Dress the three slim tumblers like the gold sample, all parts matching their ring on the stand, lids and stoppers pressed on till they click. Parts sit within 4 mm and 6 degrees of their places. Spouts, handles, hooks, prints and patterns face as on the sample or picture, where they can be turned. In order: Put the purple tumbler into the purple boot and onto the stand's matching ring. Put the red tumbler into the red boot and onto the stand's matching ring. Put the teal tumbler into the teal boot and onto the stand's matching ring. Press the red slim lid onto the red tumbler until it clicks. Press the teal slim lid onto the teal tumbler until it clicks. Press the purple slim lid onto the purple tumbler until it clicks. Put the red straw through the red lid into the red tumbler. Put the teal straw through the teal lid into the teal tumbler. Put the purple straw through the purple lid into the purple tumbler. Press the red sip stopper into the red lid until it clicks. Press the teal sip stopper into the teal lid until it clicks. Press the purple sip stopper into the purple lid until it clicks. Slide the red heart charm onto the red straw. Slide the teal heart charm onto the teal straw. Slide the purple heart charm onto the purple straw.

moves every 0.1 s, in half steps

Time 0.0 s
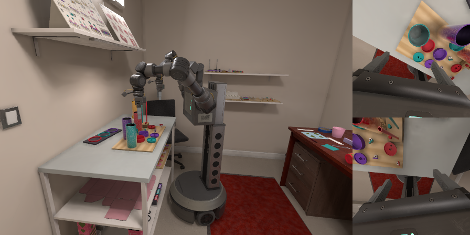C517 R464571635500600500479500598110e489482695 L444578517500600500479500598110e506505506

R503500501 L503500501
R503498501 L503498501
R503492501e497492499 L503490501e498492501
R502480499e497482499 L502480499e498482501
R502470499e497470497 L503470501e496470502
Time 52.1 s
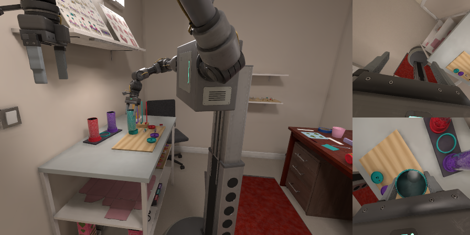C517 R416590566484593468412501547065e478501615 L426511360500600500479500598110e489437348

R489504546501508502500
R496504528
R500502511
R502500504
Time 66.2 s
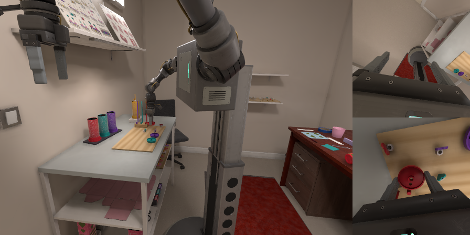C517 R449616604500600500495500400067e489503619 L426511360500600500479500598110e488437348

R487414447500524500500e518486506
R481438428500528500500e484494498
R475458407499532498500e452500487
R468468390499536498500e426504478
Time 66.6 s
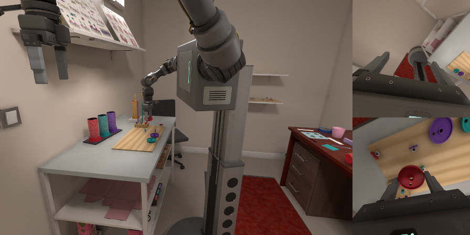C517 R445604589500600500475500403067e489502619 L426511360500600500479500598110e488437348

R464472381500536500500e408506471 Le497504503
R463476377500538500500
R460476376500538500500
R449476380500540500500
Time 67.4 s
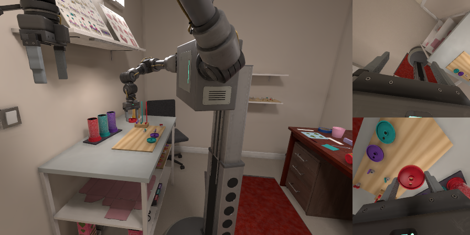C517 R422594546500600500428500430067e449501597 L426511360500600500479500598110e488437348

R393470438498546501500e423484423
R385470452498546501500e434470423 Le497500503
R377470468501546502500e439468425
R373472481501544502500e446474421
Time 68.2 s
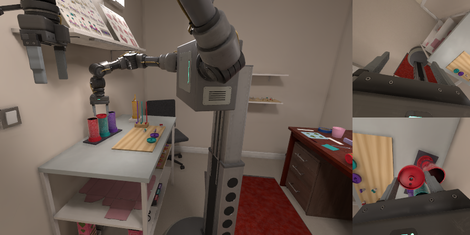C517 R373584535501600499402501482067e425494565 L426511360500600500479500598110e488437348

R404490498501530502500e460504387
R425496501501524502500e468516390
R451500503501516502500e478520416
R473504502501510502500
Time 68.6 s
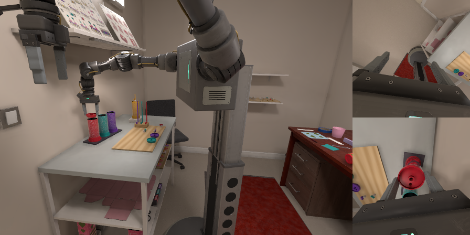C517 R359583535501600499400500497067e419496544 L426511360500600500479500598110e488437348

R488504503
hold
R503500503
hold
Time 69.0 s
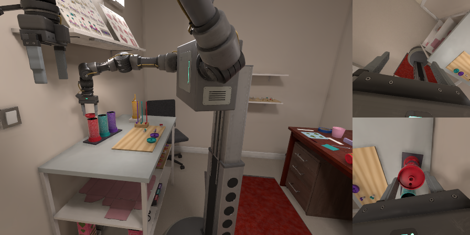C517 R358583535500600500400500498067e419497541 L426511360500600500479500598110e488437348

hold
hold
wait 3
R505498502
hold
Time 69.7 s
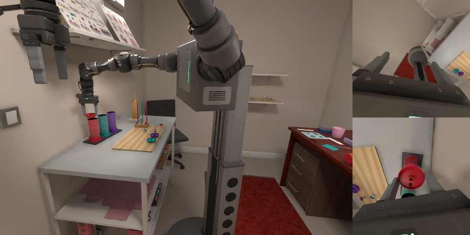C517 R358583535500600500400500498067e419497541 L426511360500600500479500598110e488437348

hold
R504500498
hold
hold
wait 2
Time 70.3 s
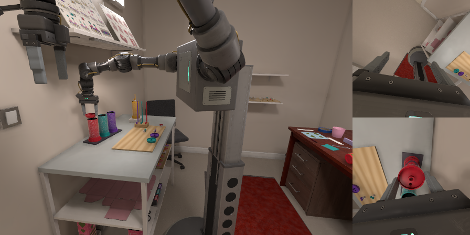C517 R358583535500600500400500498067e419497541 L426511360500600500479500598110e488437348

hold
R504504509
R505508517
R505514522
R505518517
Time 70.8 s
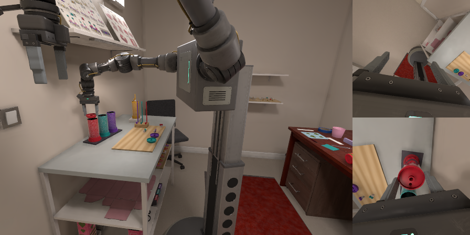C517 R358585538500600500400500498067e419498543 L426511360500600500479500598110e488437348

R505518511
R504514505
R502510499
R504508498
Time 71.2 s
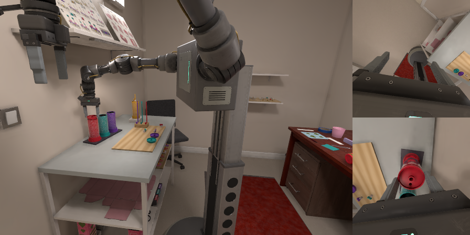C517 R358588539500600500400500498067e419500543 L426511360500600500479500598110e488437348

R504506498
R504504500
R503502501
hold
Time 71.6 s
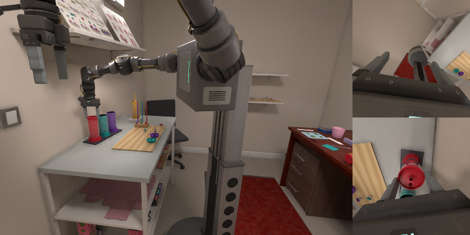C517 R358589539500600500400500498067e419501542 L426511360500600500479500598110e488437348

hold
hold
R504502500
R504506500
R504508500
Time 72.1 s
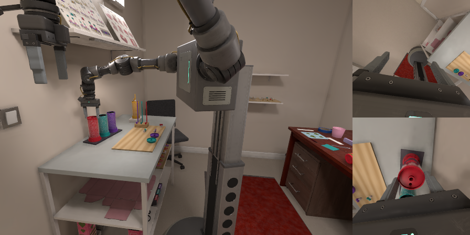C517 R358589539500600500400500498067e419502542 L426511360500600500479500598110e488437348

hold
R504504500
hold
hold
R503508501
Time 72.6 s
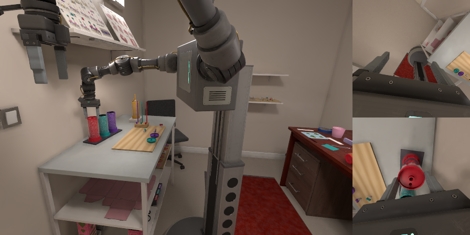C517 R358590539500600500400500498067e419502542 L426511360500600500479500598110e488437348

R503514501
R504518500
R504522500
R503522501
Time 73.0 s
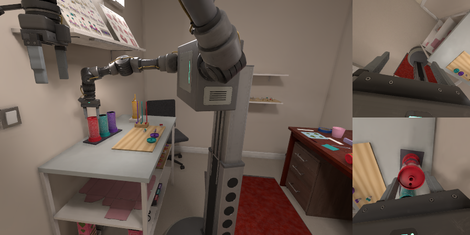C517 R358590539499600500400499498067e419503541 L427511360500600500479500598110e488437348

hold
hold
R504514500
R504506500
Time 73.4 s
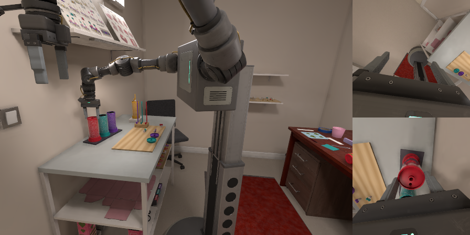C517 R358590539499600500400499498067e419503541 L427511360500600500479500598110e488437348

R503504501
R503502501
hold
hold
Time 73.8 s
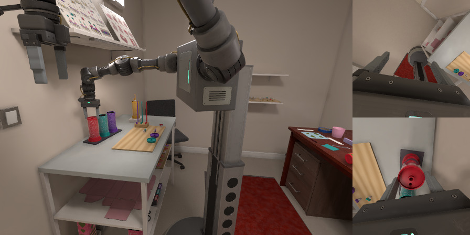C517 R358590539500600500400500498067e419502542 L426511360500600500479500598110e488437348

R504502500500500500513
hold
hold
hold
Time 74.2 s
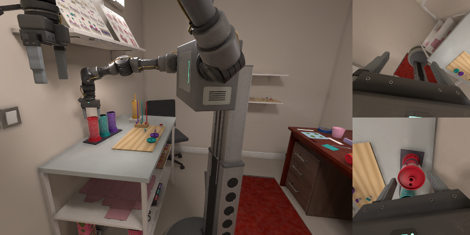C517 R358591539500600500400500498080e419503542 L426511360500600500479500598110e488437348

hold
hold
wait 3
R507478501
R514458503
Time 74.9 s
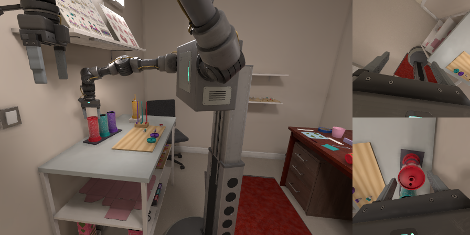C517 R359590539500600500400500498080e419502542 L426511360500600500479500598110e488437348

R533456508
R557470513500500500504
R581490519
R600502524
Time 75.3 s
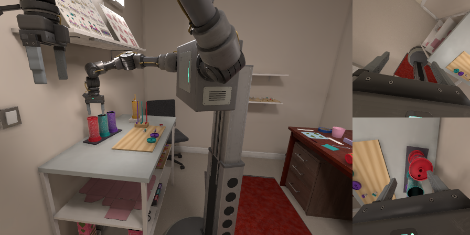C517 R368583541500600500400500498081e423494560 L426511360500600500479500598110e488437348

R616512524e554492616
R624516523
R631522520
R632526515
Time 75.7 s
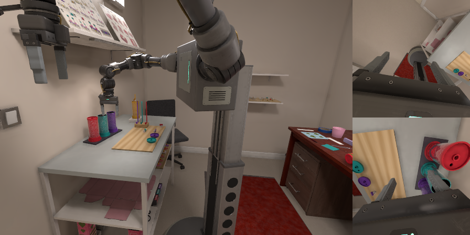C517 R390586546499600500400499498084e435494582 L426511360500600500479500598110e488437348

R634530510
R631530503
R632530496e539516542 Le494502502
R631530487
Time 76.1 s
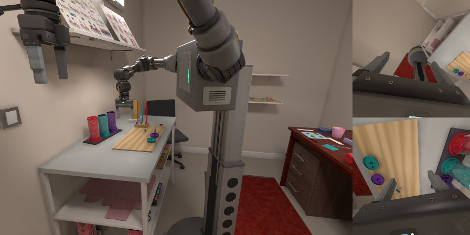C517 R416592547499600500400499498084e445498594 L426511360500600500479500598110e488437348

R630532479
R626534474
R622542471
R614552473
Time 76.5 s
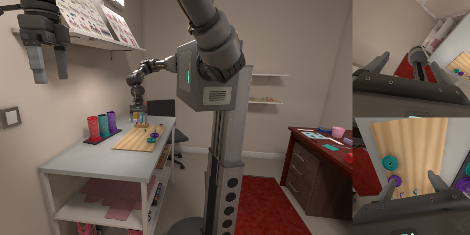C517 R440598542499600500400499498084e448503597 L426511360500600500479500598110e488437348

R602564475e482552471
R582572479
R559570485
R541562490
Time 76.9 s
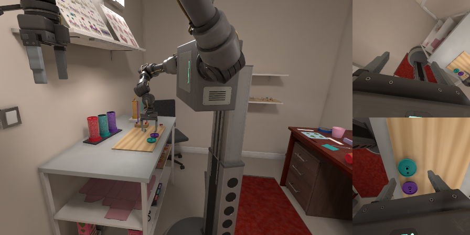C517 R457612538500600500400500498084e445515592 L426511360500600500479500598110e488437348

R524546495500500500500
R513534499
R504518500
hold
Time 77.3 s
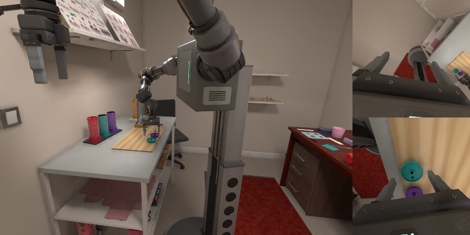C517 R460619537500600500400500498084e446521591 L426511360500600500479500598110e488437348

hold
hold
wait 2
R500500500
hold
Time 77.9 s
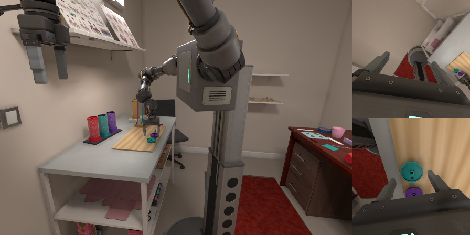C517 R459619537500600500400500498084e446520591 L426511360500600500479500598110e488437348

R499500498
hold
hold
hold
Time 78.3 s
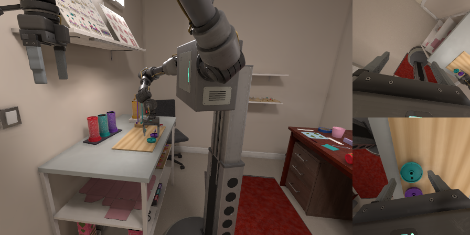C517 R459619537500600500400500498084e445520590 L426511360500600500479500598110e488437348

R502522499
R500542500
R500548500
R500536500
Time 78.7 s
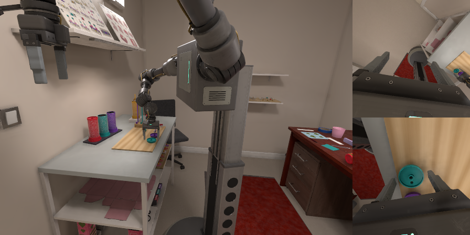C517 R459626537500600500400500498084e446524590 L426511360500600500479500598110e488437348

R503520501
hold
R503500501
R502500499500500500460
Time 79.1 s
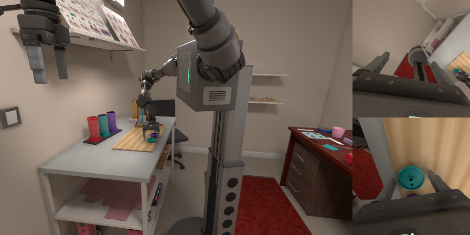C517 R459628537500600500400500498084e447526590 L426511360500600500479500598110e488437348

R502500499500500500460
R500500500500500500460
R501500502500500500460
R503500501500500500460
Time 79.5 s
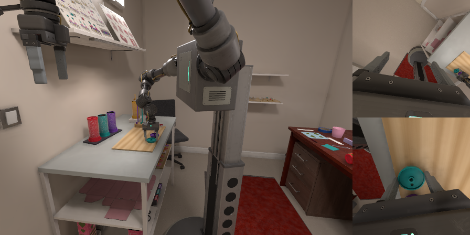C517 R459628537500600500400500498067e447526590 L426511360500600500479500598110e488437348

R503500501500500500490
R502500499500500500490
R502500499500500500490
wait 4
R498474501
